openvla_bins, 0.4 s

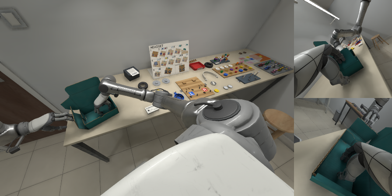R -303 92 720, 4 62 78, -79 49 -35, 43, tips 14 22 134, 26 81 136, 7 80 135, -11 44 72. L -469 150 581, 45 28 85, -66 74 11, 56, tips 13 -14 134, 25 -87 135, 6 -86 135, -11 -43 71. Base. Camera 628, 0 -65 -76

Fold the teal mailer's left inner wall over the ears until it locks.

128 128 128 128 128 128 112 128 128 128 127 127 128 128 127 128 128 128 128 160 111 144 144 145 113 137 128 128 128 129 129 128 128 126 128 128 127 129 128 128 128
